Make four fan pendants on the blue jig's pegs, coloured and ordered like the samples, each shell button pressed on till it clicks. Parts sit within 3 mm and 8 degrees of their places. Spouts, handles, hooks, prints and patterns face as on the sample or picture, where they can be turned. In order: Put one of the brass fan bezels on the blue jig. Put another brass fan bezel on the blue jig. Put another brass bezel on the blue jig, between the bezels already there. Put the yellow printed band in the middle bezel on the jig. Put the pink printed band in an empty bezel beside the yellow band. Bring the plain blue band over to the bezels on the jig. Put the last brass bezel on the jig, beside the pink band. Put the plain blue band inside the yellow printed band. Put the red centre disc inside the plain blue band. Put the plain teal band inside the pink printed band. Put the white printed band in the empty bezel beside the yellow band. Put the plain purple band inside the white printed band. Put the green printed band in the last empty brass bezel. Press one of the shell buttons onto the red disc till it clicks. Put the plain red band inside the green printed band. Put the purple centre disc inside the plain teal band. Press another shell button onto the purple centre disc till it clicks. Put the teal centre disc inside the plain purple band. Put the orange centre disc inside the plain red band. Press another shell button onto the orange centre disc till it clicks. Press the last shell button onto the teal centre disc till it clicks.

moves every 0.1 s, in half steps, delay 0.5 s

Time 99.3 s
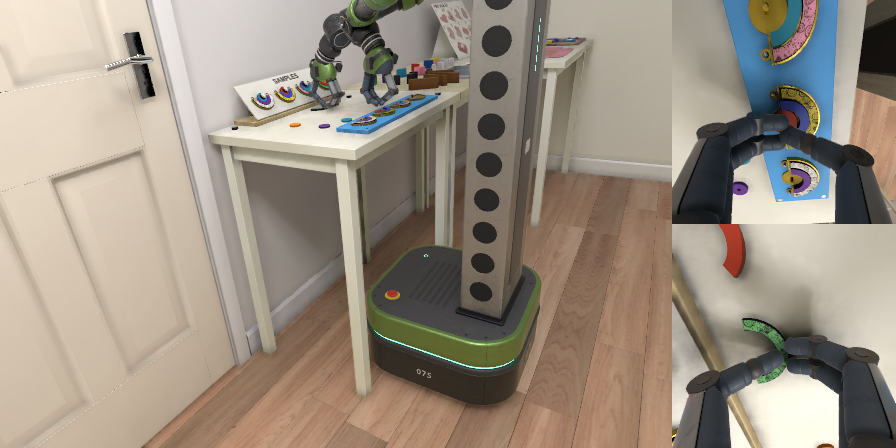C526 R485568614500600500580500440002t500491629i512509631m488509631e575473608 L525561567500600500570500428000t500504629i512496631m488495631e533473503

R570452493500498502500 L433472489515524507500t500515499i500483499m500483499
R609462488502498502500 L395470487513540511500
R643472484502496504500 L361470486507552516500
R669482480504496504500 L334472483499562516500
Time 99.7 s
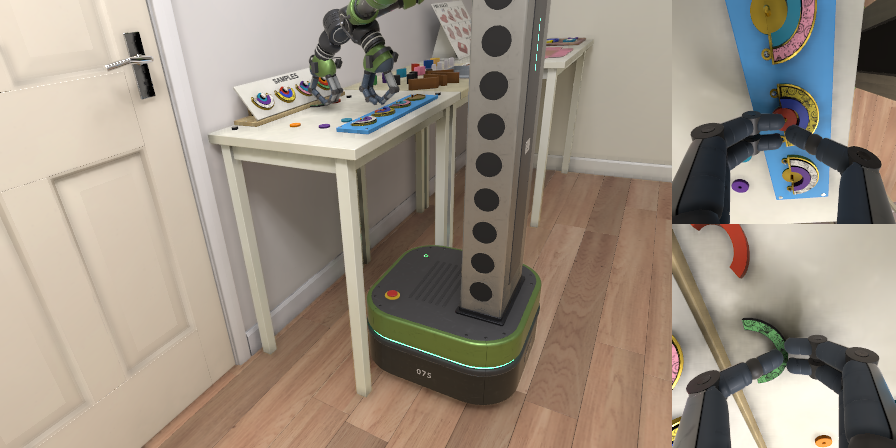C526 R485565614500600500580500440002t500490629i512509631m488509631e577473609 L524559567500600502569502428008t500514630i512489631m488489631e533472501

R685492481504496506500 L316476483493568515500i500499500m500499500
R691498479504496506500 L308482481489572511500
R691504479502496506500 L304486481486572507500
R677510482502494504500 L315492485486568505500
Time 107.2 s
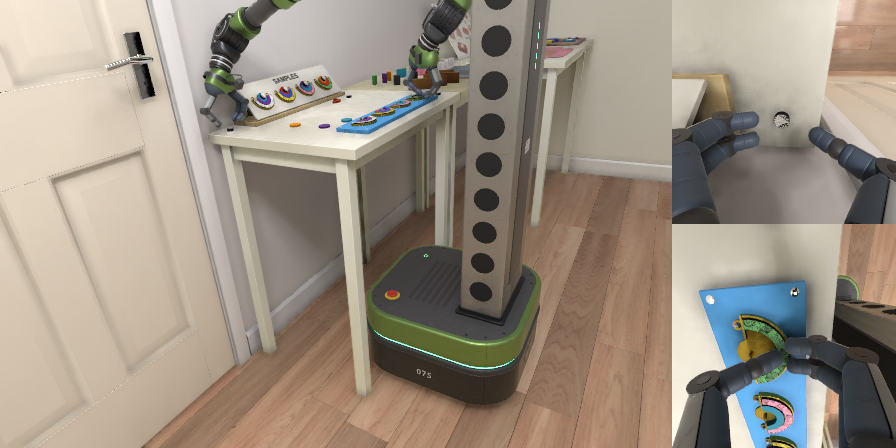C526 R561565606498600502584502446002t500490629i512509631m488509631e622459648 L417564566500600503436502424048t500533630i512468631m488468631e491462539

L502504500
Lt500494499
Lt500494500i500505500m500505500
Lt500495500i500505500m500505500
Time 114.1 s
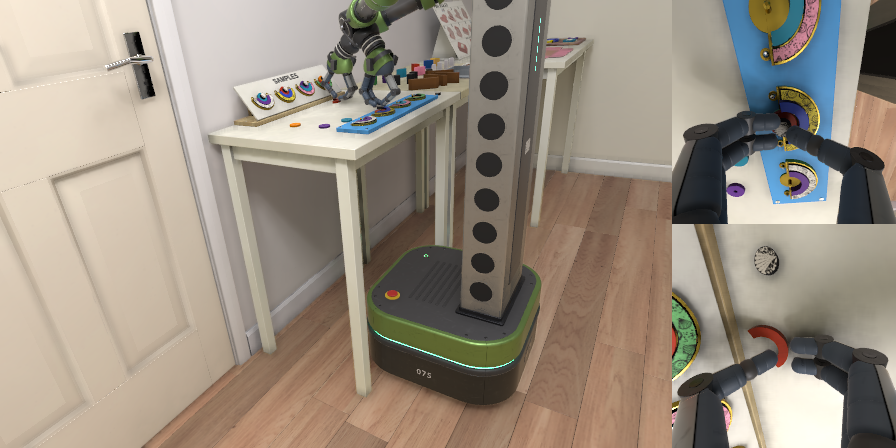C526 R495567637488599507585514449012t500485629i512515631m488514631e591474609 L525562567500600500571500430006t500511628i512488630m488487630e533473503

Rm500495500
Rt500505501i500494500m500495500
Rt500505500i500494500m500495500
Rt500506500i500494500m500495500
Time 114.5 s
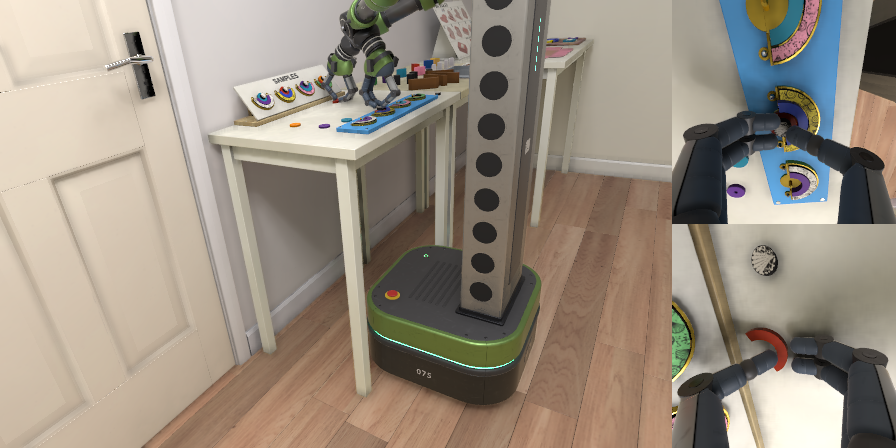C526 R495568637488599507585514449012t500485629i512515631m488514631e590474609 L525563567500600499571500429006t500511628i512488630m488487630e533473503

Rt500503498i500498498m500498499
Rt500504496i500496496m500497497
R502502500t500505496 L502500500i500507497m500508495
Rt500507496i500493497m500495497
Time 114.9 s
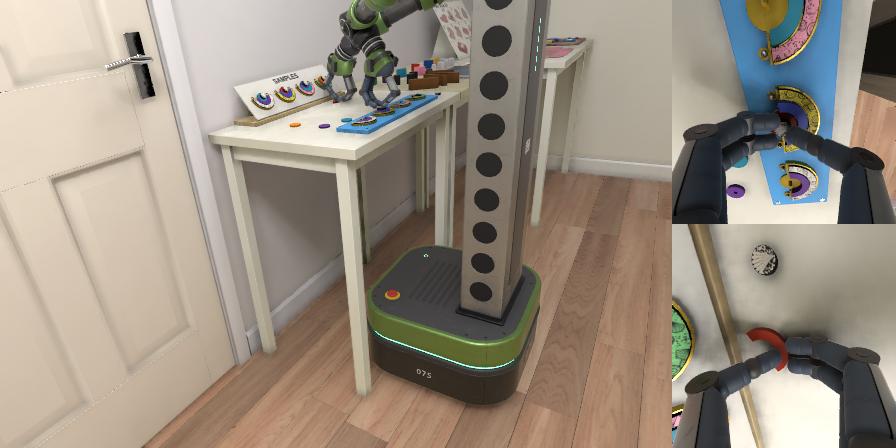C526 R495568637488599507585514449003t500489630i512509631m488510631e590474609 L525563567500600499571500429006t500511628i512488630m488487630e533473503

Rt500508496m500494498
hold
hold
Rt500510494i500492495m500493496 Lt500495497i500504498m500506496
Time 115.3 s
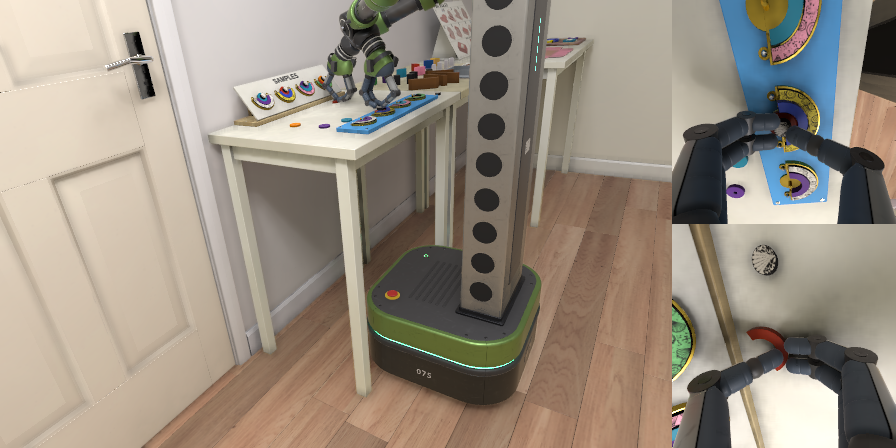C526 R495568637488599507585514449002t500490630i512509631m488509631e590474609 L525563567500600499571500429006t500511628i512488630m488487630e533473503

Lt500494496i500505498m500507496
L502506500500498500500t500493496i500506498
Rt500511493i500491495m500492496 L502510498t500495497i500504498m500506496
L502518498t500494497i500505498
L502524498500498500500t500493496i500506498m500507496
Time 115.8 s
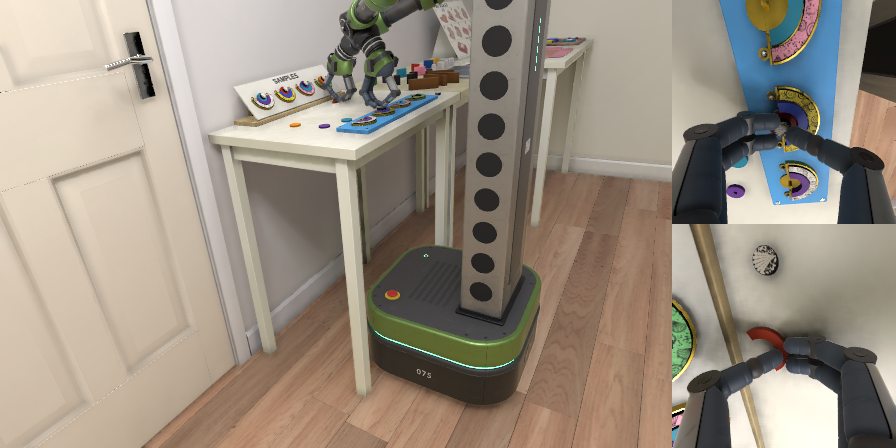C526 R495568637488599508585514449001t500490630i512509632m488508631e590474609 L525563567500600499571500429006t500511628i512488631m488487630e533473503

Rt500512492i500490494m500491495 L500524498m500509496
L500526498t500492496i500508496m500508497
L500526498
L502524498
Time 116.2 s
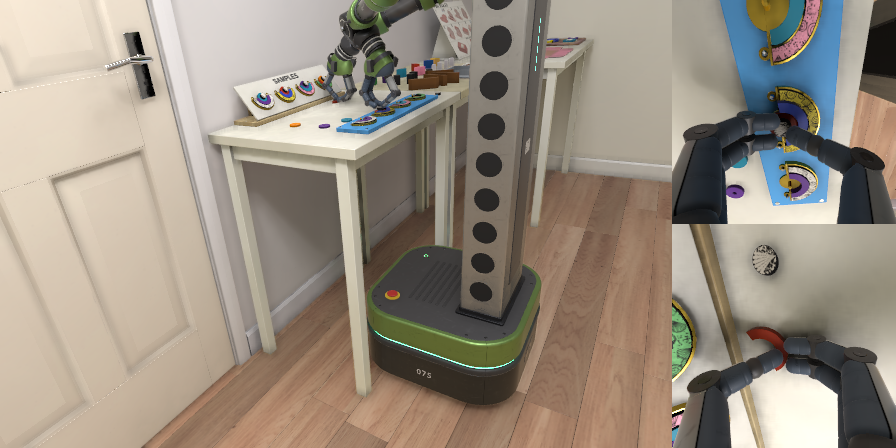C526 R495568637488599508585514449001t500490630i512509632m488508631e590474609 L525563567500600499571500430006t500511628i512487631m488487630e533473503

L502516498
L502506498
L502498498
L502494498
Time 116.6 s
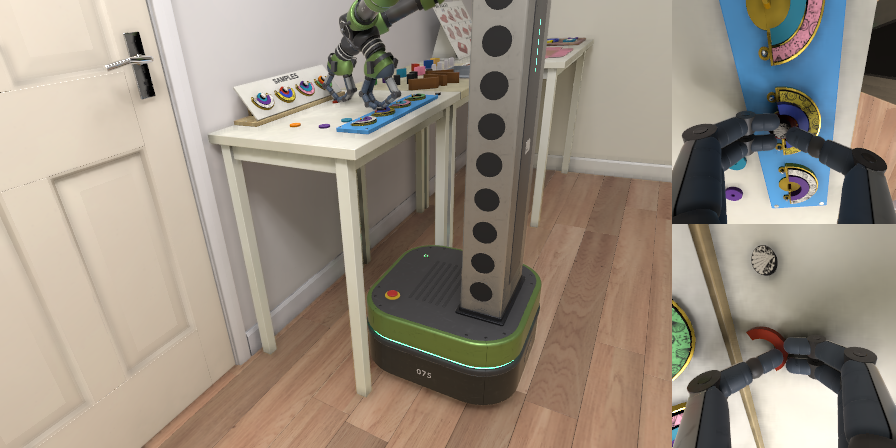C526 R495568637488599508585514449001t500490630i512509632m488508631e590473609 L525564567500600500572500430007t500511626i512487629m488486629e533473504

L500492500
L500492500
L500492500
hold
hold
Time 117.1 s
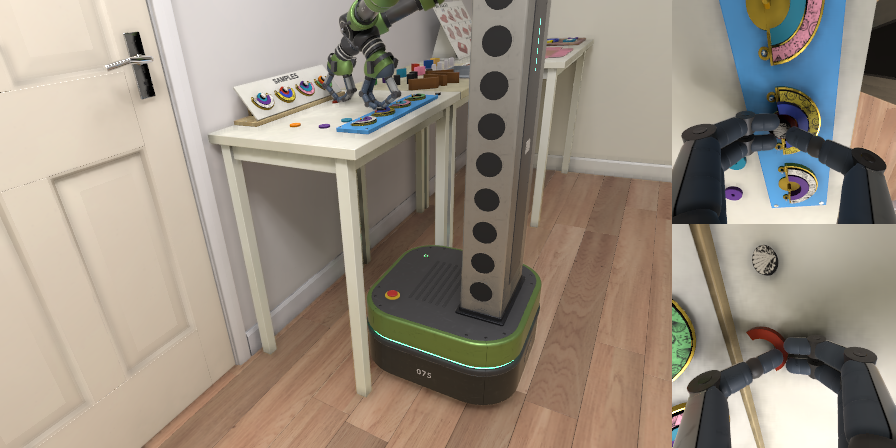C526 R495568637488599508585514449001t500490630i512509632m488508631e590474609 L525563567500600500572500430006t500510627i512487630m488486630e533473504

hold
hold
L502502500
L502506500
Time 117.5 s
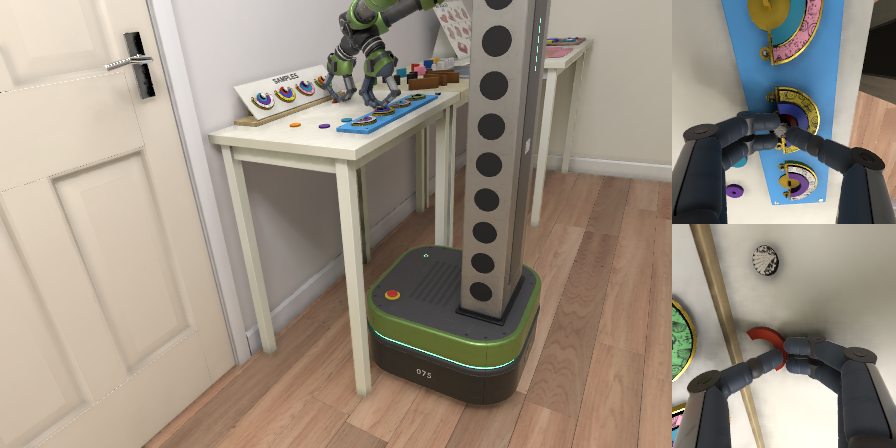C526 R495568637488599508585514449001t500490630i512509632m488508631e590474609 L525562567500600499572499430006t500511628i512488631m488487631e533473503

L502508500
Lt500493496i500506497m500506497
Lt500498499i500502499m500502499
Lt500501501i500499500m500500499
Lt500503501i500498500m500498500
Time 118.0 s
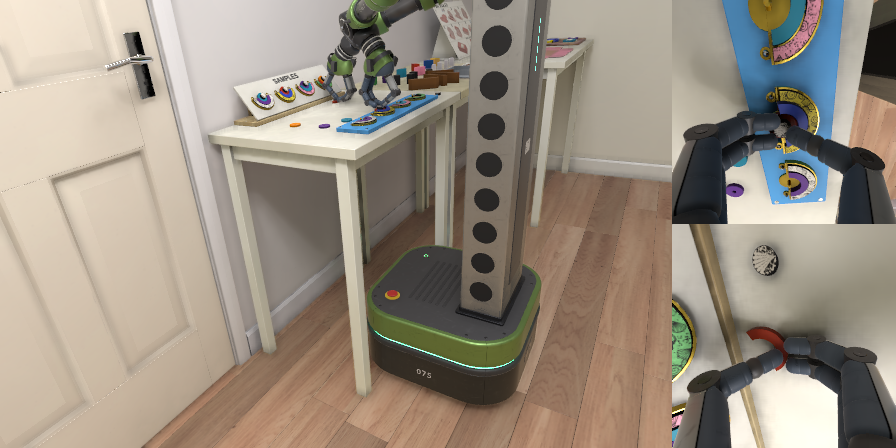C526 R495568637488599508585514449001t500490630i512509632m488508631e590474609 L525562567500600499572500430006t500511628i512488631m488487631e533473503

Lt500505501i500496500m500496500
Lt500506501i500495500m500495500
Lt500511501i500492500m500493500
Lt500508501
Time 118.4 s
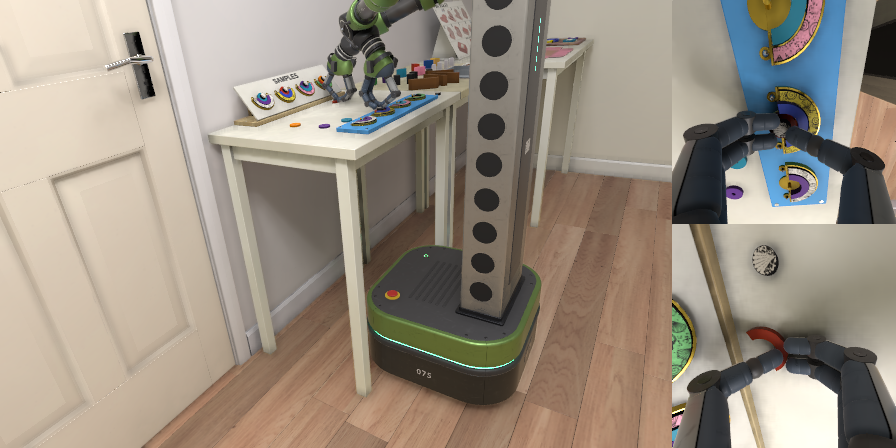C526 R495568637488599508585514449001t500490630i512509632m488508631e590474609 L525563567500600499572499430006t500510627i512487631m488486631e533473504

hold
hold
Lt500501500
hold
hold
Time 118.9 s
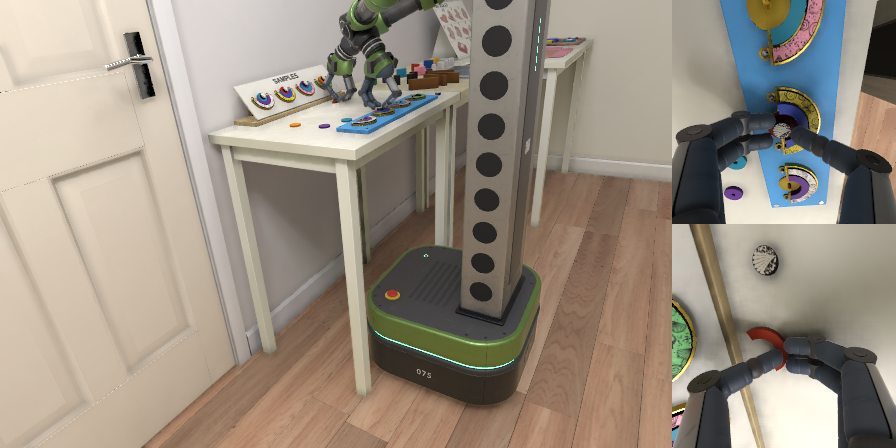C526 R495568637488599507585514449001t500490630i512509632m488508631e590474609 L525563567500600499572500430018t500517629i512482631m488481631e533473504

R502488500 L502492498
R502476498 L502484498
R506460498500502500500 L498476498
R514452493500504500500 L494470496500496502500
R533450484500508502500 L481470491500490502500
R556454470500514502500 L467472486500482500500
R589464454502522502500 L444478480500470500500
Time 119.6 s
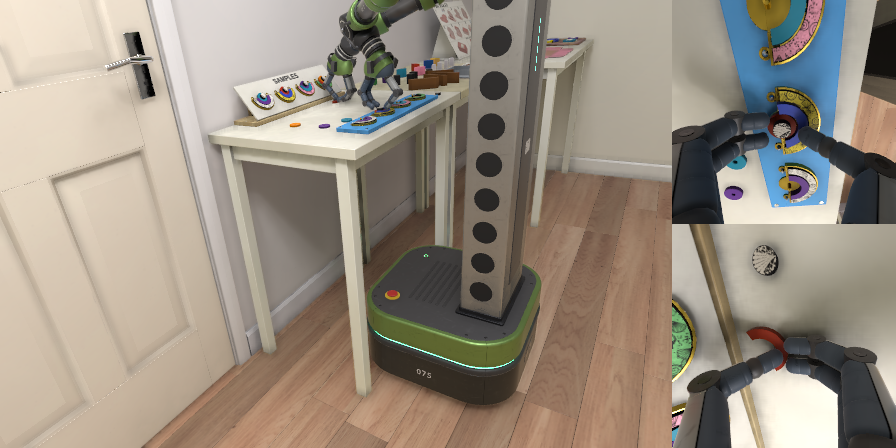C526 R495568637488599507585514449001t500490630i512509632m488508631e591474609 L525563567500600499572500430028t500523629i512478631m488478631e533473504

R616474440502528504500 L428482473500462500500
R637484428502532504500 L413490466500454502500
R649492424502536506500 L407494462500450502500
R649498424502536506500 L405502462500450502500
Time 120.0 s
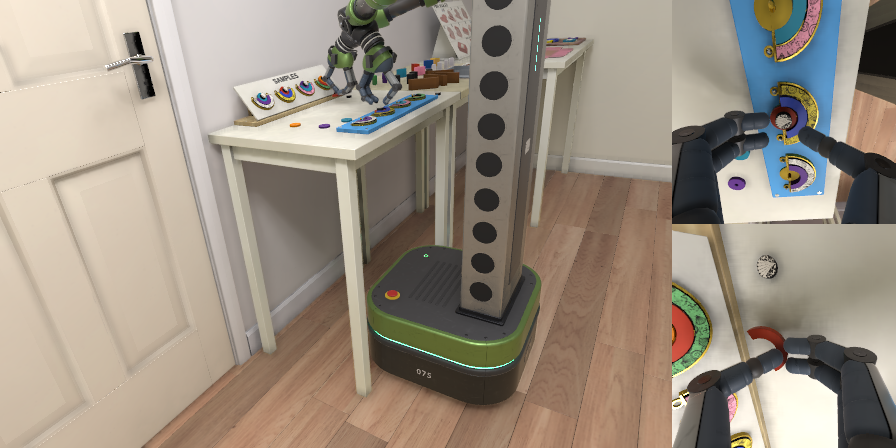C526 R496561637488599508584514447001t500490630i512508631m488508631e595473608 L524559567500600499573500431028t500523629i512478631m488478631e534472502

R645502428503536508500 L405506464500452502500
R636508435503534508500 L409514466500454502500
R626512439500532506500 L416518470500458502500
R614516444500528506500 L424524471498460502500
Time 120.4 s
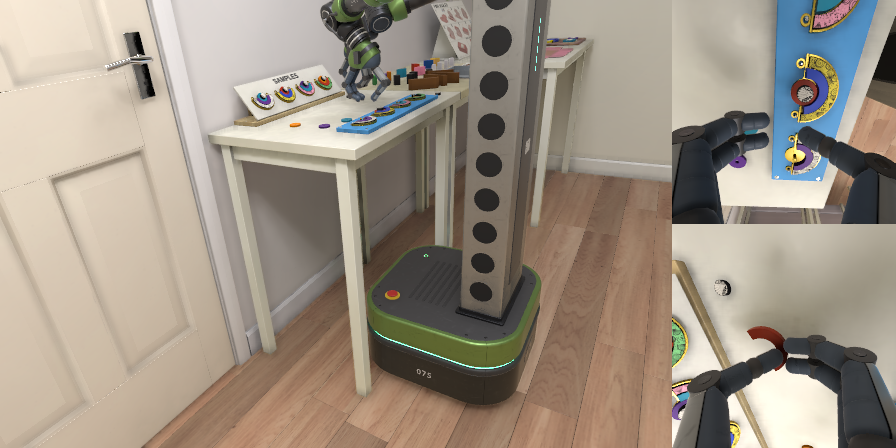C526 R512557628488599510576516437001t500490630i512508631m488508631e612471609 L514556563500600500584500446028t500523629i512478631m488478631e537472501

R603518449500526504500 L434530474498466500500
R583520458502520502500 L444534480500472500500
R560518472502514500500 L463532485500482500500
R537516481 L477524492500488502500
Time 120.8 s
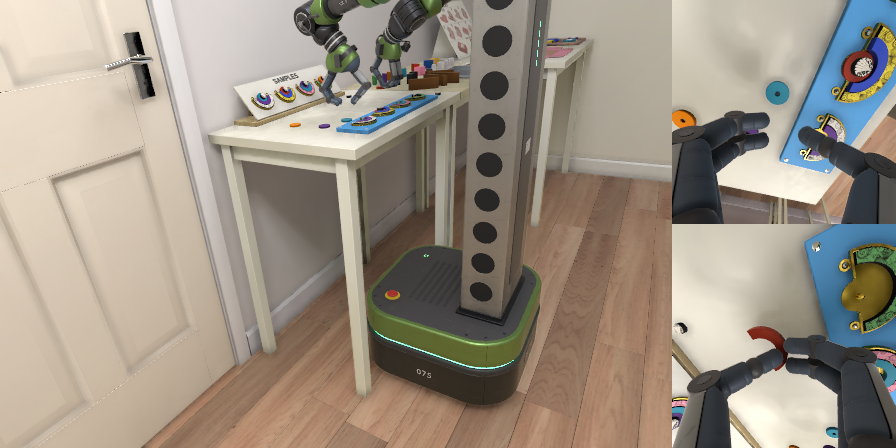C526 R535557616486598514562520424001t500490630i512508631m488508631e624466624 L499557558500600500595500470028t500523629i512478631m488478631e540472506

R519510489500506498500 L492514495
hold
L500502498
hold
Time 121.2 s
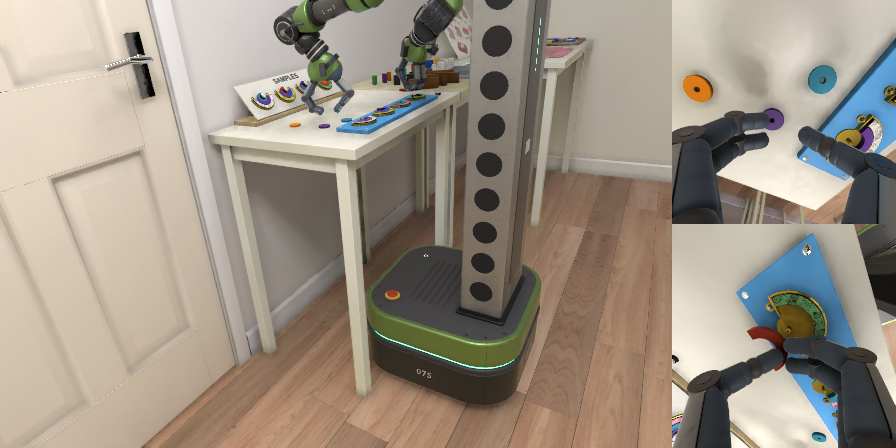C526 R551559609484597517550522416001t500490630i512508631m488508631e615464642 L488561554500600500599500489028t500523629i512478631m488478631e537473511

hold
hold
hold
R502504498 L502506500
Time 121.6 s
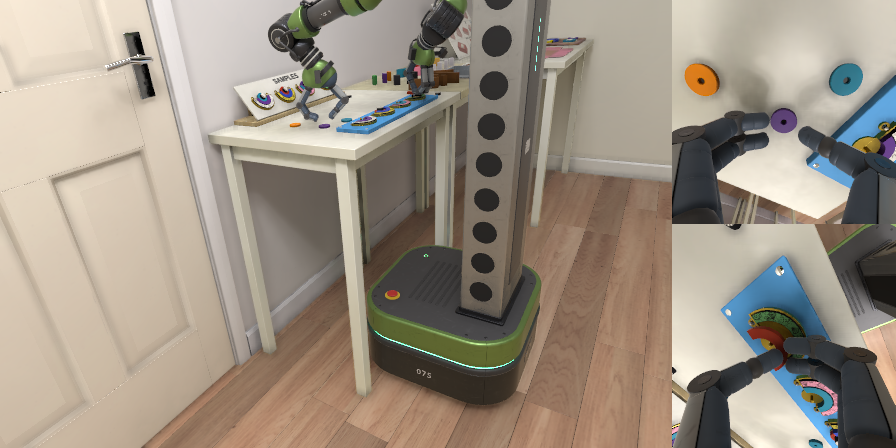C526 R555561606485597518546523414001t500490630i512508631m488508631e609465644 L485564553500600500600500494028t500523629i512478631m488478631e535473513

R502510496 L502512498
R504512496 L502518498
R502512496498498498500 L500518498
R504508496 L500516500
R504506496498500496500 L500512500t500496500i500505499m500505499
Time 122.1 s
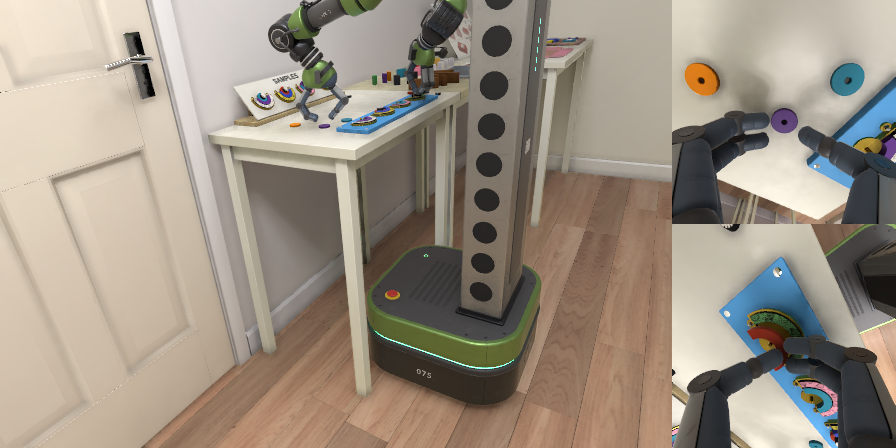C526 R556561606486597517546522414001t500490630i512508631m488508631e610465643 L485564553500600500600500494028t500523629i512478631m488478631e535473513

R504504496496500494500 L502508500t500495500i500506499
R502506498495500492500 L502504498500500498500m500505500
R502504500493500490500 Lt500495500i500505500m500505500
R500504500493500490500 Li500499500m500499500
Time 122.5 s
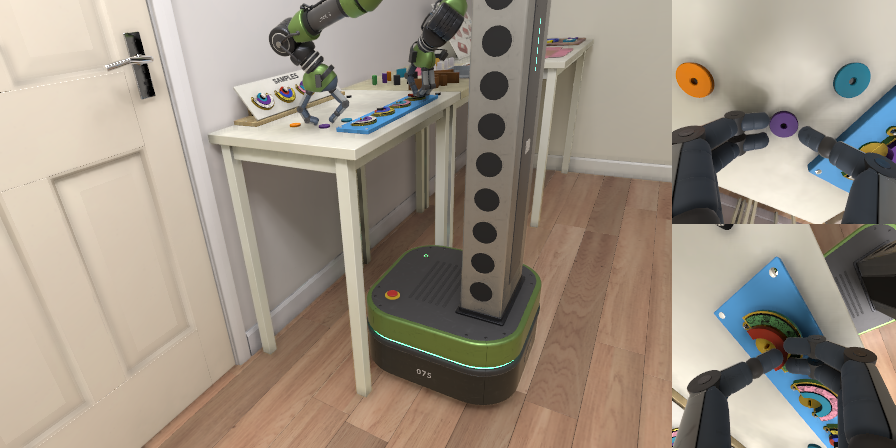C526 R556563606486598517547522414001t500490630i512508631m488508631e609465643 L485567553500600500600500494028t500523629i512478631m488478631e534473513

Lt500499499i500501499m500502499
Lt500495497i500505498m500505497
Lt500492495i500508496m500509496
Lt500490494i500509496m500510495
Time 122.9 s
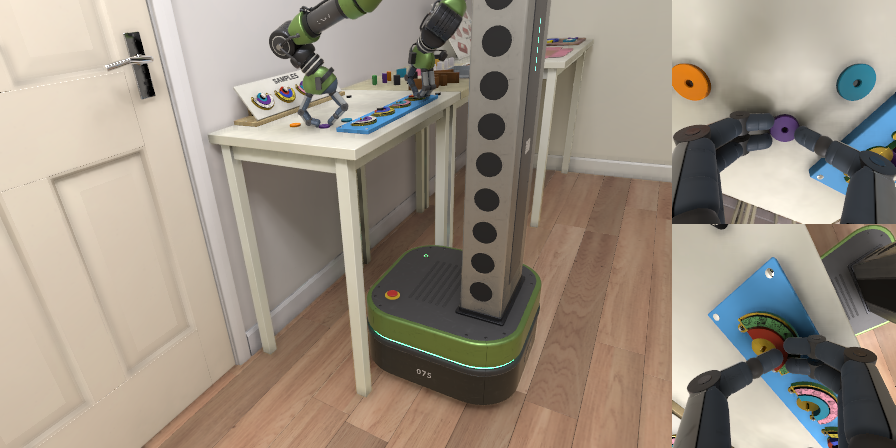C526 R556564605489598515547518414001t500490630i512508631m488508631e610465642 L485568553500600500600500494020t500519629i512482631m488482631e533473514

hold
hold
Rt500507496i500495498m500496498 L502488500m500509496
Rt500501500i500499500m500499500 L502476500
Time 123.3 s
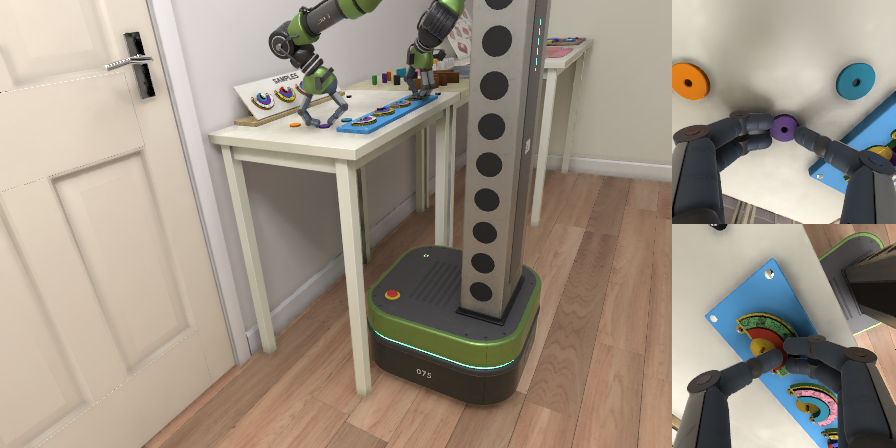C526 R556564605493599512548514413001t500490630i512508631m488508631e613465641 L485568553500600500600500494019t500518629i512482631m488481631e533473514

R502494500t500498500i500502500m500502500 L504460502
R502486500t500499500i500501500m500501500 L510452505
R498474502500500498500t500498500i500502500m500502500 L523448514
R491468509t500491500i500509500m500509500 L540452525
R474466524498502498500t500489499i500511499m500512499 L565462542
R455468543496504498500m500510500 L584472554
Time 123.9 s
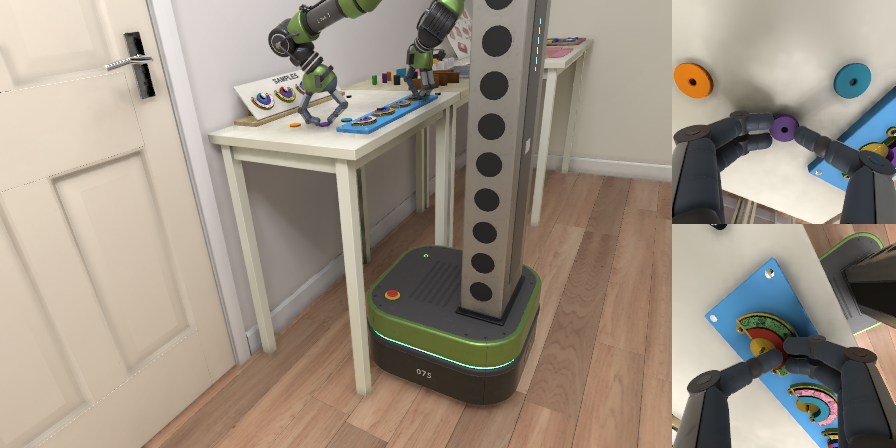C526 R556564605493599512548514413001t500490631i512508631m488508631e613465641 L485566553500600500600500494019t500518629i512482631m488481631e534473514

R436476561496506500500t500496499i500505500 L590484558
R425482573496506500500m500502500 L588492556
R415488582496506500500 L586496554
R402492593494506498500 L588498558
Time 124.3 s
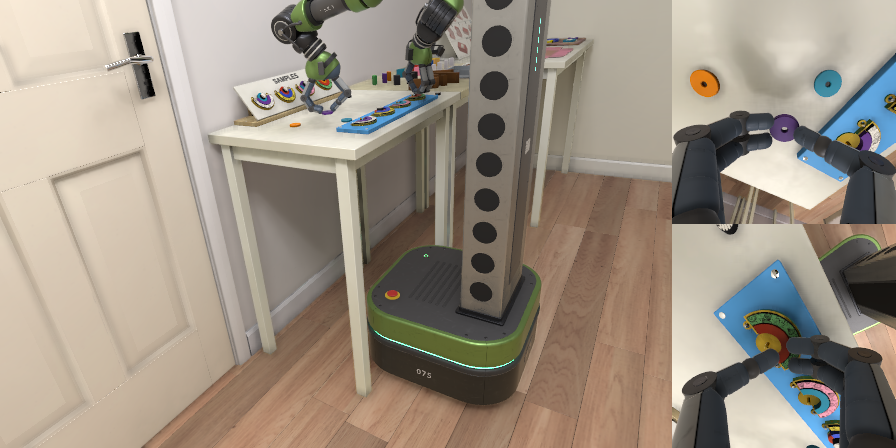C526 R556560606494599512548514413012t500484631i512513631m488513631e615464641 L489559555500600500600500494019t500518629i512482631m488481631e537473511

R391496606494508498500 L592500562
R380502619494508498500 L599502567
R371506629494510498500 L605506573
R367514633494510496500 L609510575
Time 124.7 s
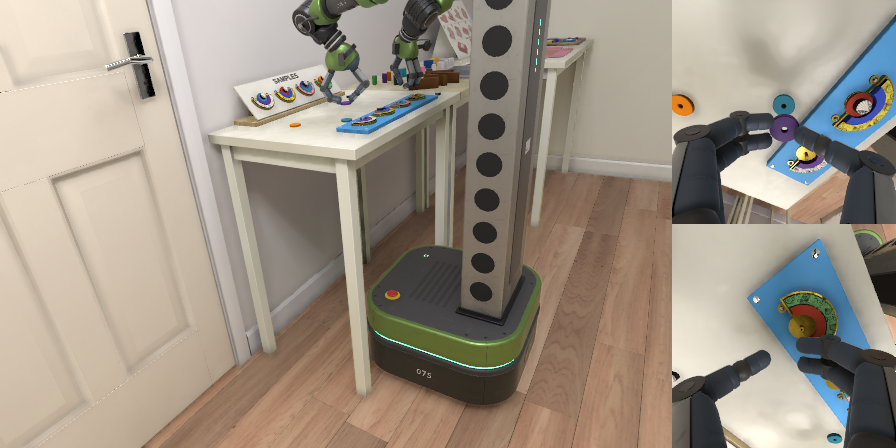C526 R546557615495599509546510412025t500478629i512520631m488521631e625464630 L502556564500600499600500494019t500518629i512482631m488481631e539472506

R369520631494510496500 L609514575
R386528614494508496500 L597518564
R406532595496506498500 L582520555
R434530565496504498500 L559522536
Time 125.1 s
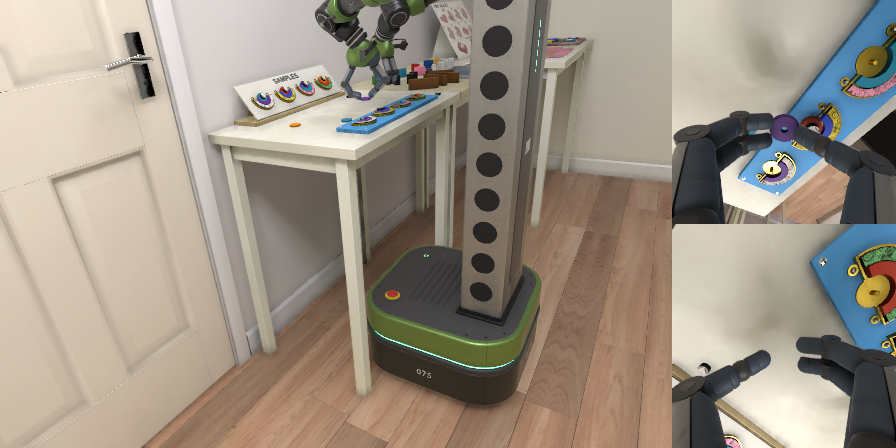C526 R530557630497600505542506409025t500478629i512520631m488521631e620468610 L517556574500600499600500494019t500518629i512482631m488481631e537472503

R461526539 L538518523
R481516519500502500500 L521512511
R492510507
hold
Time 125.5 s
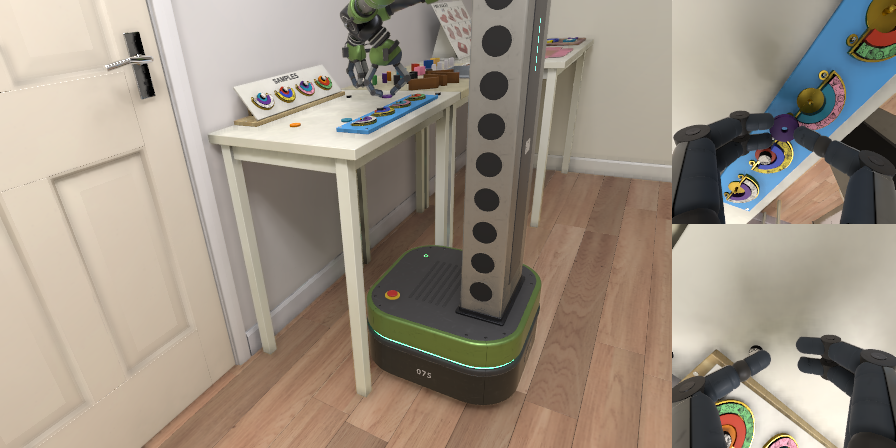C526 R510560650500600501538501407025t500478629i512520631m488521631e596473607 L532558585500600499600500494019t500518629i512482631m488481631e532473506

hold
L500500500
hold
hold
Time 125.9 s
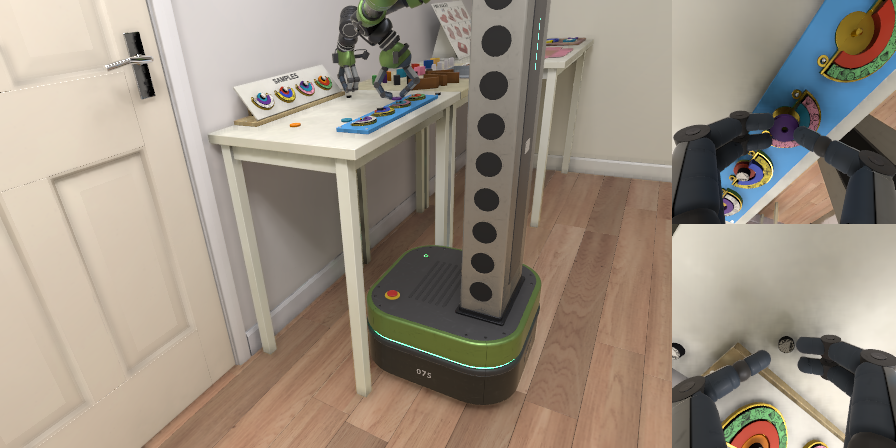C526 R503564656500600499536499407025t500478629i512520631m488521631e583473612 L539561589500600499600500494019t500518629i512482631m488481631e530473510

R502502500500504500500 L500504498
R502508500500508500500 L500508500
R502512502500510502500 L500512500500498498500
R502514502500510502500 L500512500
R502510502 L500510498
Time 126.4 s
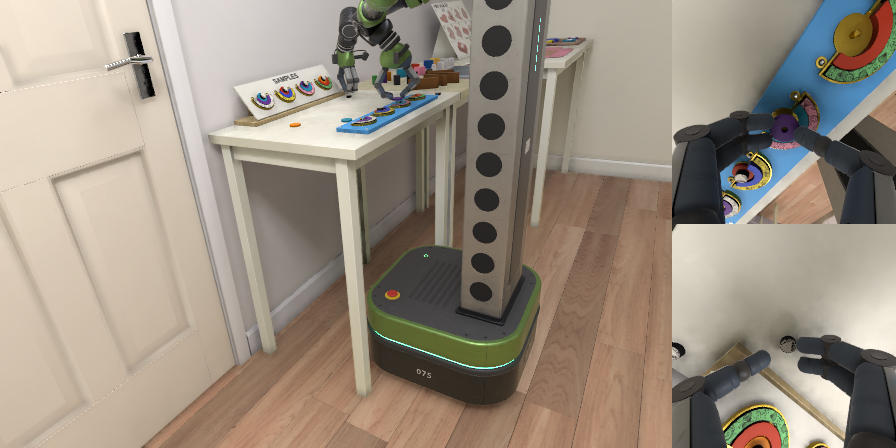C526 R503565657500600500536500407025t500478629i512520631m488521631e582473612 L539561589500600500600500494019t500518629i512482631m488481631e530473511

R502508500 L500508498500500500500
hold
L502504500
L502502500
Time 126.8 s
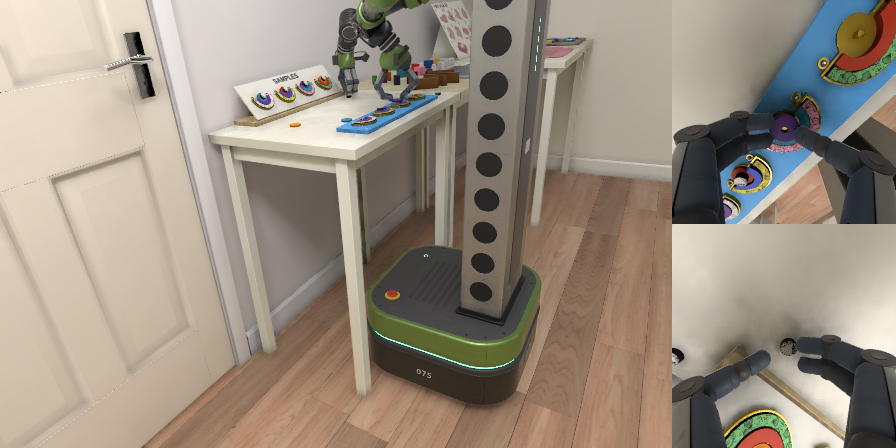C526 R503566657500600500532500405025t500478629i512520631m488521631e582473612 L539562589501600500600499495019t500518629i512482631m488481631e530473511

R500500498t500502500i500497500m500498500
Rt500505500i500495500m500495500
Ri500495500
Rt500505500i500495500m500495500
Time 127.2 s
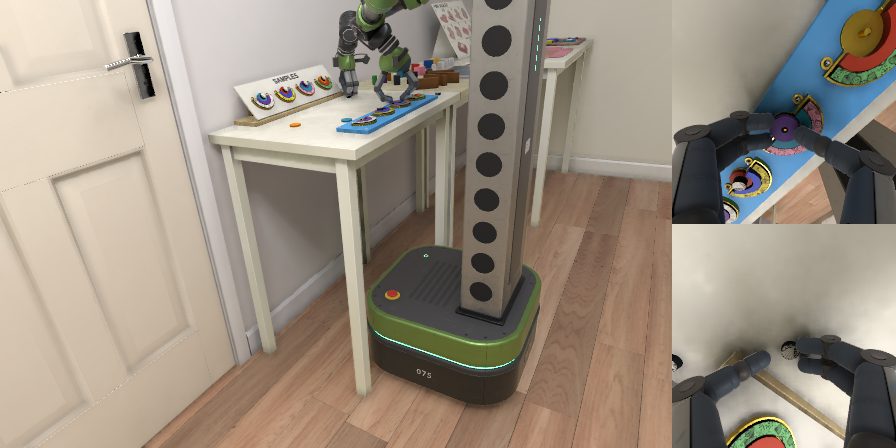C526 R503568657499600500530500405025t500478629i512520631m488521631e581473612 L538564589501600499600499495019t500518629i512482631m488481631e530473512

Rt500505500i500495500m500495500
Rt500505500i500495500m500495500
R502500500t500505500i500495500m500495500
Rt500505500i500495500m500495500
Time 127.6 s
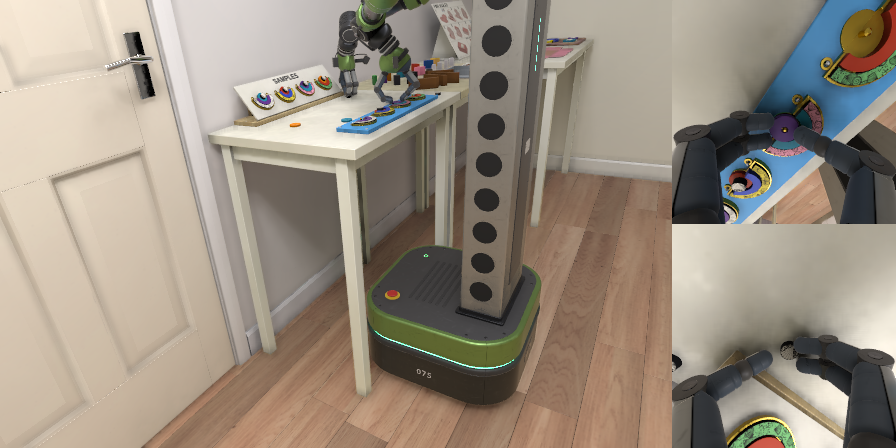C526 R503568657499600500530500405019t500481629i512517631m488518631e581473612 L538564589501600500600499495019t500518629i512482631m488481631e530473512

Rt500503498i500498498m500498498
Rt500506495i500495496m500495496
Rt500509493i500492495m500492495
Rm500493496
